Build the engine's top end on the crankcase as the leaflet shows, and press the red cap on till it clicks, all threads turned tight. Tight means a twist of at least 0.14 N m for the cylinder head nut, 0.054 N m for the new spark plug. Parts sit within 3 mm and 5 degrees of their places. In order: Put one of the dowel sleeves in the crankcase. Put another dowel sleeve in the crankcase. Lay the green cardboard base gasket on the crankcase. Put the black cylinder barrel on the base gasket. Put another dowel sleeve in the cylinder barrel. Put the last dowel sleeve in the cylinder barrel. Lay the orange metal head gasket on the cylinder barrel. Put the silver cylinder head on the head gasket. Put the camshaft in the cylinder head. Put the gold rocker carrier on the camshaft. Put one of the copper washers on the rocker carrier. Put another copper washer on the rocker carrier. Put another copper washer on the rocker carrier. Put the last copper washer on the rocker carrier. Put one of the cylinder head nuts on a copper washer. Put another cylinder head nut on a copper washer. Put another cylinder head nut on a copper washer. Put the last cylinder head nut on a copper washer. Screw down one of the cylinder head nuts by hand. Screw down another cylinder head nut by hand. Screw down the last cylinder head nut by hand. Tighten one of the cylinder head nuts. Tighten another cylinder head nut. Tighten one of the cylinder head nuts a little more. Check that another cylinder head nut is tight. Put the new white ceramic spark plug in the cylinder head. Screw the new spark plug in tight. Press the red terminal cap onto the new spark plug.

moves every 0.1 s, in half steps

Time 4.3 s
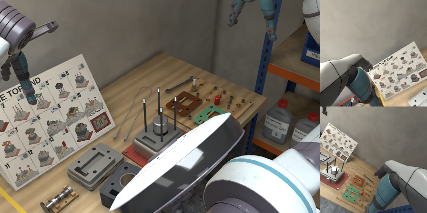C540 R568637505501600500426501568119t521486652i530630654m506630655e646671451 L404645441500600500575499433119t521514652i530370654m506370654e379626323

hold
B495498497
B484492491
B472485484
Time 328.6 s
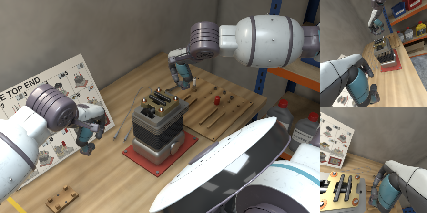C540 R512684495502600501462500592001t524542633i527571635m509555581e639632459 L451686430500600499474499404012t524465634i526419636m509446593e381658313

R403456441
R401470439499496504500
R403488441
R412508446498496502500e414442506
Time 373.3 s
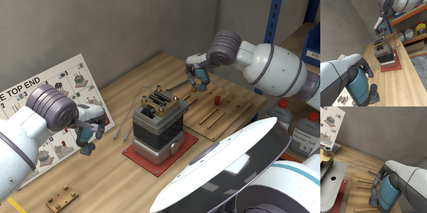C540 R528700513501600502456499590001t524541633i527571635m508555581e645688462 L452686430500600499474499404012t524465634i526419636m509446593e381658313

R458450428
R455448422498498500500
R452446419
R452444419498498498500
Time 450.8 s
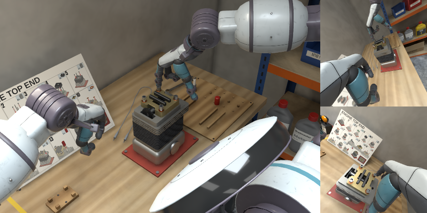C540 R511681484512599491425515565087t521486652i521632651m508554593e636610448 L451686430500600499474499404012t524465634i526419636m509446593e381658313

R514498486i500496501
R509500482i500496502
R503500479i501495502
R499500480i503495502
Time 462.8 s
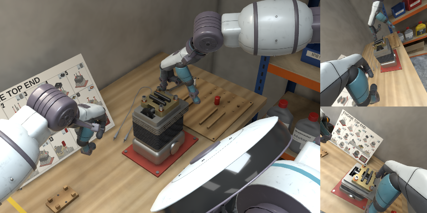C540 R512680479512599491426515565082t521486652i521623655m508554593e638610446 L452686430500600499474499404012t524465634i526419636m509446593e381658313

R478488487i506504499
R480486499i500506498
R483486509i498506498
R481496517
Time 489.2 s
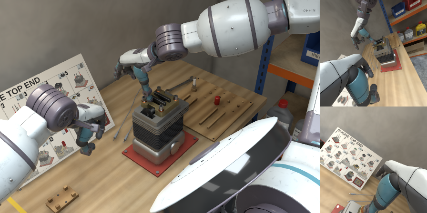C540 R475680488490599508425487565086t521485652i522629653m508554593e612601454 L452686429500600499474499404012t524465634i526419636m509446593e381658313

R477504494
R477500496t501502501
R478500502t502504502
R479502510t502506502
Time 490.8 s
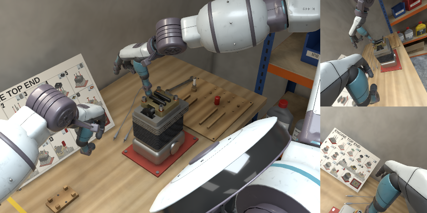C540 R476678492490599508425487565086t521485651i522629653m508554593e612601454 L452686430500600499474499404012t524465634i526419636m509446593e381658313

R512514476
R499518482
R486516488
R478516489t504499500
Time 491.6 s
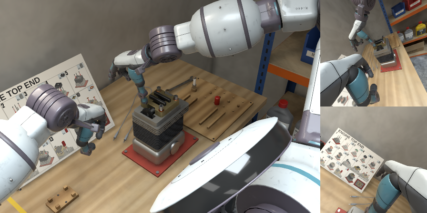C540 R471681487490599508425487565089t523482650i522629653m508554593e607598454 L452686429500600499474499404012t524465634i526419636m509446593e381658313

R482500515
R487500520t499507502
R496500523t497506501
R504500524
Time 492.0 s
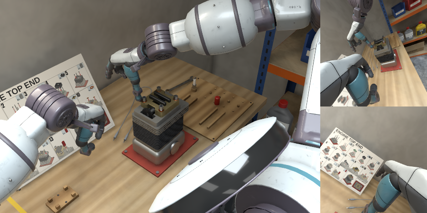C540 R469681491490599508425487565082t526489653i522629653m508554593e604598455 L451686429500600499474499404012t524465634i526419636m509446593e381658313

R511500520t495501499
R515498518t493499499
R516492513
R518488509t498500500
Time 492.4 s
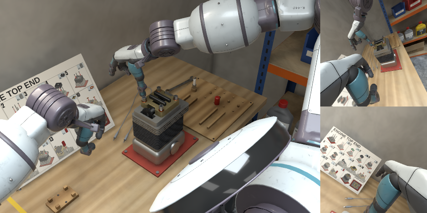C540 R472680494490599508425487565082t520490652i522629653m508554593e607600456 L452686430500600499474499404012t524465634i526419636m509446593e381658313

R518484499t500498500
R519486491t502497500
R523494480
R524504474
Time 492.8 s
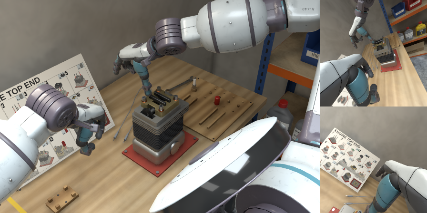C540 R476678492490599508425487565085t521487652i522629653m508554593e612601455 L451686430500600499474499404012t524465634i526419636m509446593e381658313

R514512475t501499500
R499518480
R484516487
R476516490
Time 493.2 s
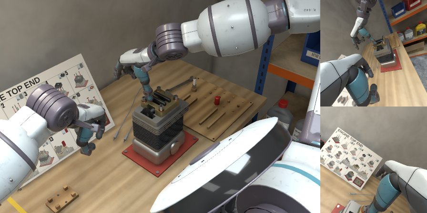C540 R475680488491599508425488565085t521486652i522629653m508554593e612600454 L452686429500600499474499404012t524465634i526419636m509446593e381658313

R475508496
R477500498
R478498504
R479500510t501506502
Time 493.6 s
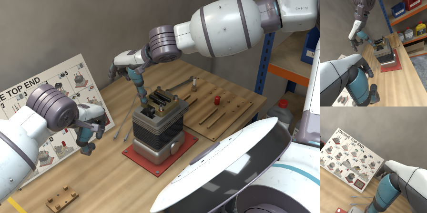C540 R471681487490599508425487565089t523483651i522629653m508554593e607598455 L452686429500600499474499404012t524465634i526419636m509446593e381658313

R482500515
R489500518t498506502
R497500521t497506501
R504500522t496504501
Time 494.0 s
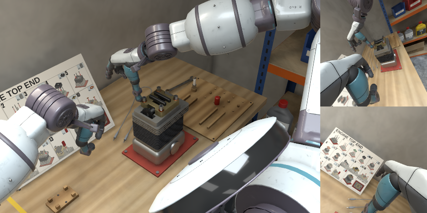C540 R469681491490599508425487565082t526490653i522629653m508554593e604598455 L451686429500600499474499404012t524465634i526419636m509446593e381658313

R510500521t494501500
R515498518t492499499
R518492513t494498499
R518486509
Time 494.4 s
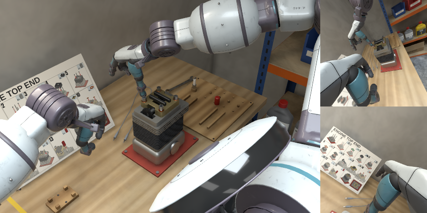C540 R472680494490599508425487565082t519489652i522629653m508554593e607600456 L452686430500600499474499404012t524465634i526419636m509446593e381658313

R518484501t501496499
R519486491
R521494480t503498500
R524504474
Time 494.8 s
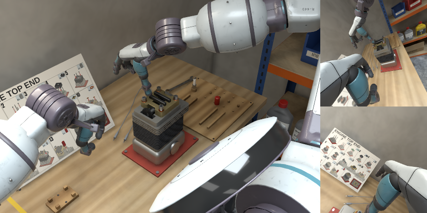C540 R476678492490599508425487565086t520486652i522629653m508554593e612601455 L451686430500600499474499404012t524465634i526419636m509446593e381658313

R514514475
R499518480
R484514487
R476512490
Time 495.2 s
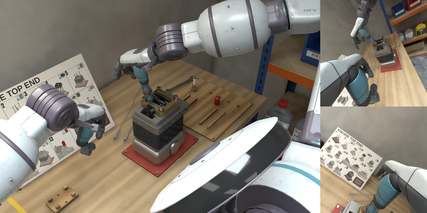C540 R476681488490599508425487565086t521485651i522629653m508554593e612601454 L452686429500600499474499404012t524465634i526419636m509446593e381658313

R475506494
R477500498
R478500504t502504502
R479500510t502506502
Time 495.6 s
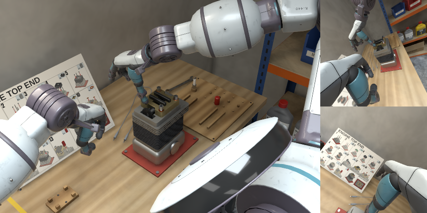C540 R471681487490599508425487565090t522482650i522629653m508554593e607599455 L452686429499600499474499404012t524465634i526419636m509446593e381658313

R482500515t501507502
R487500520t499507502
R496500523
R504500522t496503501
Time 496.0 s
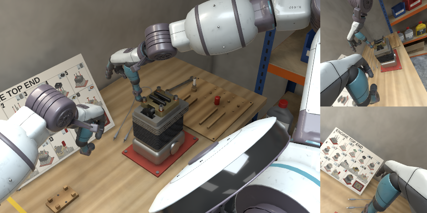C540 R469681491490599508425487565083t526489653i522629653m508554593e604598456 L451686429500600499474499404012t524465634i526419636m509446593e381658313

R511500518t495501500
R515498518t493500499
R516492513t496497499
R518486509t497496498
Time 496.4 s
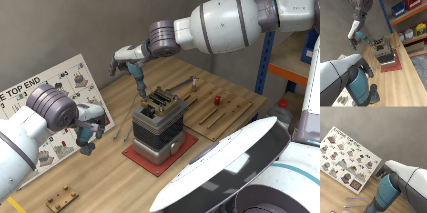C540 R472680494490599508425487565082t520489652i522629653m508554593e607600456 L452686430500600499474499404012t524465634i526419636m509446593e381658313

R518484501t500496499
R519486491t502498499
R521494480t502499500
R524502474e524498488
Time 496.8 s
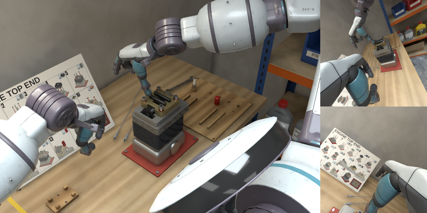C540 R476678492490599508425487565085t521486652i522629653m508554593e612601455 L451686430500600499474499404012t524465634i526419636m509446593e381658313

R517504481
hold
hold
hold
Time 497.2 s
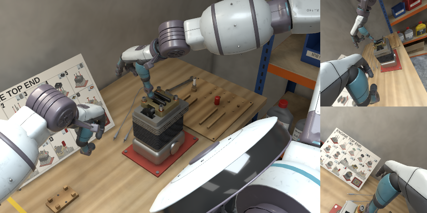C540 R477678490490599508425487565085t521486652i522629653m508554593e614601454 L451686430500600499474499404012t524465634i526419636m509446593e381658313

hold
hold
hold
hold
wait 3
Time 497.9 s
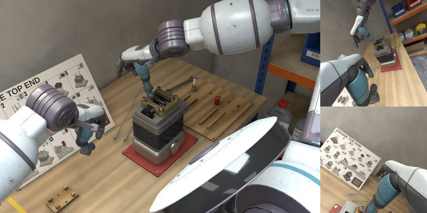C540 R477678490490599508425487565085t521486652i522629653m508554593e614601454 L451686430500600499474499404012t524465634i526419636m509446593e381658313

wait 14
R497510494
R494516487
R486514486
R478506489
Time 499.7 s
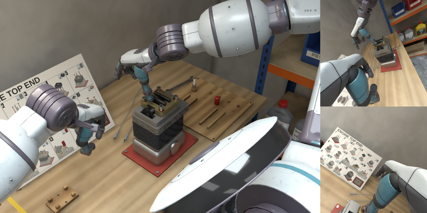C540 R476680488490599508425487565086t521486652i522629653m508554593e612600454 L452686430500600499474499404012t524465634i526419636m509446593e381658313

R477502494
R477502496
R478500504t501503501
R481502509
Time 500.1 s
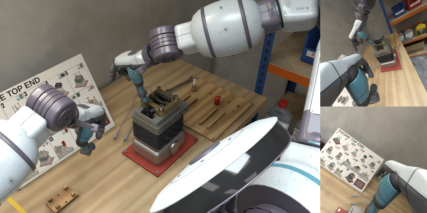C540 R472681487490599508425487565089t521482650i522629653m508554593e607598454 L452686429500600499474499404012t524465634i526419636m509446593e381658313

R484502515t501506502
R489502520t500508502
R496500523t498507502
R504500524t496506501
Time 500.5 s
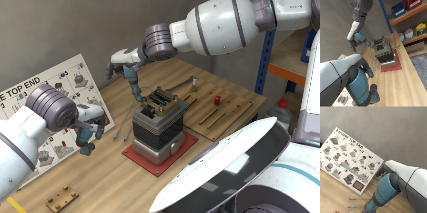C540 R469681490490599508425487565084t526488652i522629653m508554593e604598455 L451686429500600499474499404012t524465634i526419636m509446593e381658313

R511500520t494503500
R515500518t492501499
R518494513t494497498
R518488509t496492497
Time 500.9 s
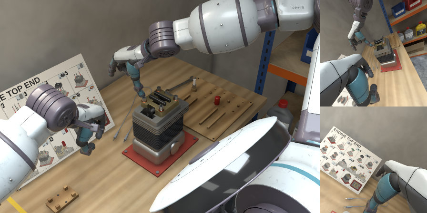C540 R472680494490599508425487565080t520491652i522629653m508554593e607600456 L452686430500600499474499404012t524465634i526419636m509446593e381658313

R518484501t498491497
R519486491t502496500
R523494480t503500501
R524504474t503502502
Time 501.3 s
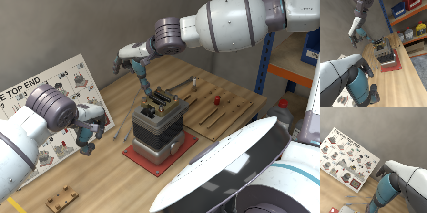C540 R476678492490599508425487565087t520485651i522629653m508554593e612601455 L451686430500600499474499404012t524465634i526419636m509446593e381658313

R512512476
R499518480
R484514487
R476514490
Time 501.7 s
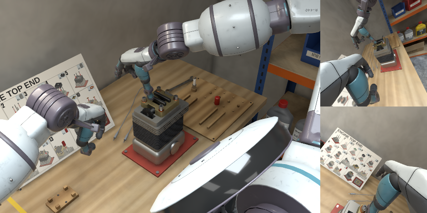C540 R477679488490599508425487564085t518486652i522629653m508554593e612600454 L452686429500600499474499404012t524465634i526419636m509446593e381658313

R475508494
R477500498
R480498503
R481500509t501504501
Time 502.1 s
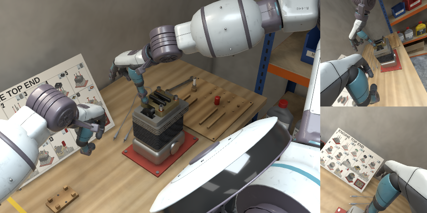C540 R472681487490599508425487565089t522483651i522629653m508554593e607598455 L452686429500600499474499404012t524465634i526419636m509446593e381658313

R482502515t500505502
R487502520t499506502
R496500523t497506502
R504500524t496505501
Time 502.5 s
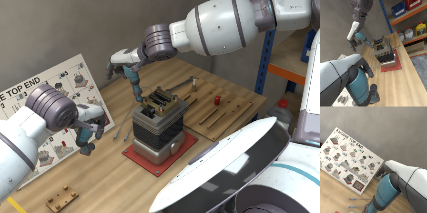C540 R469681490490599508425487565084t526488653i522629653m508554593e604598455 L451686429500600499474499404012t524465634i526419636m509446593e381658313

R511500520t494502500
R515500518t492500499
R516494513t494498499
R518488509t497496498
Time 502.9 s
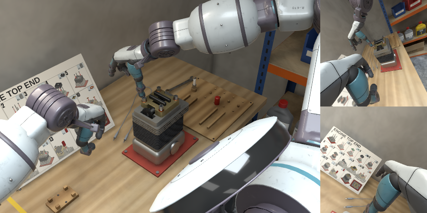C540 R471681494490599508425487565081t520490653i522629653m508554593e607600456 L452686430500600499474499404012t524465634i526419636m509446593e381658313

R518484499t501496499
R521484490
R523492480t503498500
R524504474
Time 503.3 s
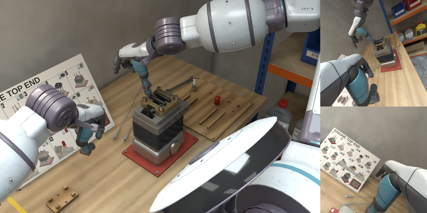C540 R476678492490599508425487565085t520486652i522629653m508554593e612601455 L451686430500600499474499404012t524465634i526419636m509446593e381658313

R512514476
R499518480
R484516487
R476516490
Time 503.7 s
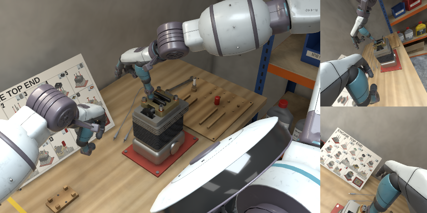C540 R476680488491599508425488565086t520486651i522629653m508554593e612600454 L452686429500600499474499404012t524465634i526419636m509446593e381658313

R475510496
R477500498
R480498503t501504501
R481500509
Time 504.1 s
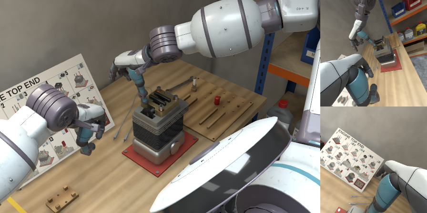C540 R472681487490599508425487565089t522483651i522629653m508554593e607599455 L452686429500600499474499404012t524465634i526419636m509446593e381658313

R484500515t500505502
R487500518t499507502
R494500523t497508502
R502502524t495507501
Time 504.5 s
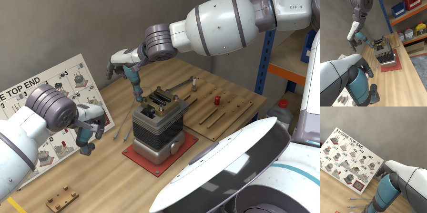C540 R469681490490599508425487565086t527486652i522629653m508554593e604598456 L451686429500600499474499404012t524465634i526419636m509446593e381658313

R511500520t493505501
R517498517t492501500
R516492513t497498499
R516488510t498496498
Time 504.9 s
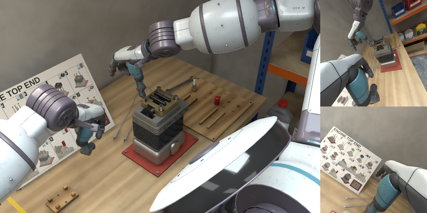C540 R472680494490599508425487565081t520491653i522629653m508554593e607600456 L452686430500600499474499404012t524465634i526419636m509446593e381658313

R518484499t501496499
R519486491t502497500
R523494480
R524502476
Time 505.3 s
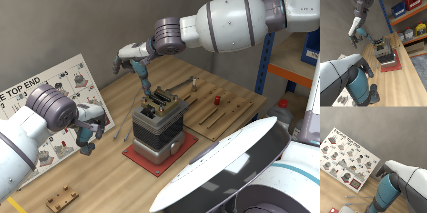C540 R475678492490599508425487565085t521486652i522629653m508554593e612601455 L451686430500600499474499404012t524465634i526419636m509446593e381658313

R517504481
hold
hold
hold
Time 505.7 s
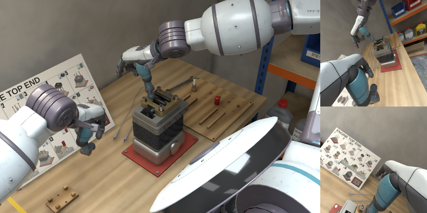C540 R478679490490599508425487565085t521487652i522629653m508554593e615602454 L452686429500600499474499404012t524465634i526419636m509446593e381658313

hold
hold
hold
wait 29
R504484497
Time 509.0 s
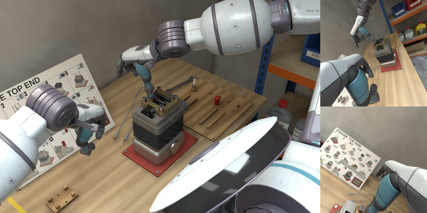C540 R478679490490599508425487565085t521487652i522629653m508554593e615602454 L451686430500600499474499404012t524465634i526419636m509446593e381658313

R511470492
R528472475e533498480
R546490460
R557498452
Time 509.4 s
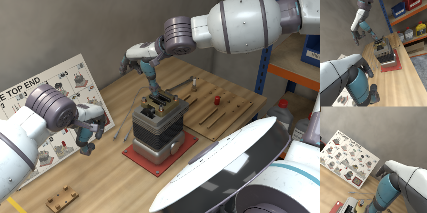C540 R483674485490599508425487565085t521487652i522629653m508554593e621602451 L451686430500600499474499404012t524465634i526419636m509446593e381658313

R557504454
R539514469
R518524485
R503520495
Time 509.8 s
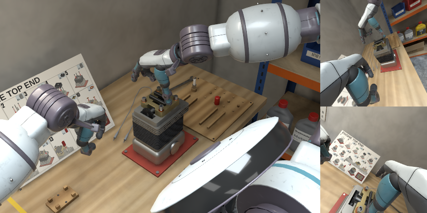C540 R491676478489599508425486565085t521487652i522629653m508554593e631607449 L452686429500600499474499404012t524465634i526419636m509446593e381658313

hold
hold
hold
hold
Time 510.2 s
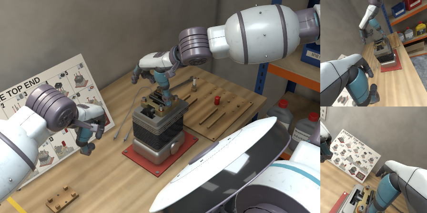C540 R491678478490599508425487565085t521487652i522629653m508554593e630607450 L451686429500600499474499404012t524465634i526419636m509446593e381658313

hold
hold
hold
hold
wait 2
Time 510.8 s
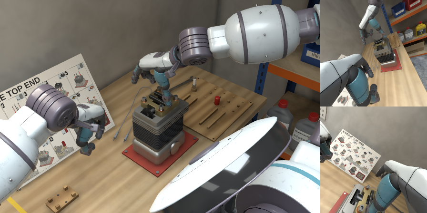C540 R491678478490599508425487565085t521487652i522629653m508554593e630607449 L451686430500600499474499404012t524465634i526419636m509446593e381658313

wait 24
R500502498
R497510492
R494518487502500500500
R486516486
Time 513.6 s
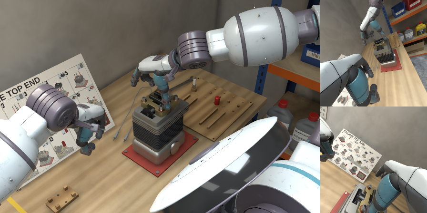C540 R490680477490599509425487564085t521487652i522629653m508554593e629607450 L452686430500600499474499404012t524465634i526419636m509446593e381658313

R478508489
R476502492
R477500496
R478500502
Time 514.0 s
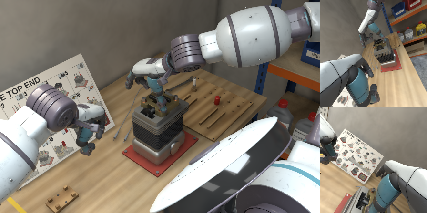C540 R486680475490599509425487564089t521483651i522629653m508554593e624603450 L452686429500600499474499404012t524465634i526419636m509446593e381658313

R479500510t502504501
R482502515
R489500520t499506502
R496500523
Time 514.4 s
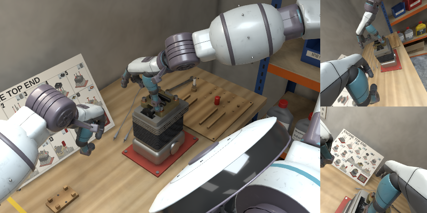C540 R483680478490599509425487565086t526486652i522629653m508554593e620601451 L451686429500600499474499404012t524465634i526419636m509446593e381658313

R504500522500500500500t496505501
R511500520t493504500
R515498520t490504500
R519494519t487501499
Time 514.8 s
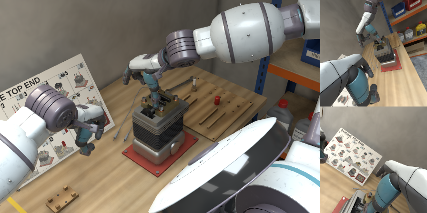C540 R484680481490599509426487566080t524492653i522629653m508554593e621602451 L451686429500600499474499404012t524465634i526419636m509446593e381658313

R523490514t488497498
R521486503t494496498
R521486490t494495498
R523492480t493495497
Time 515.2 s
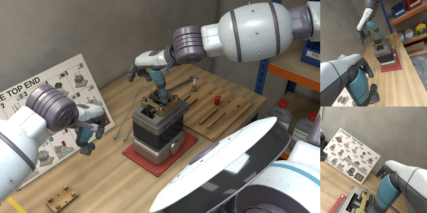C540 R488678481490599509425487565083t517488651i522629653m508554593e626605451 L451686429500600499474499404012t524465634i526419636m509446593e381658313

R524502474t502497500
R514514475t505499501
R499518482
R484514488
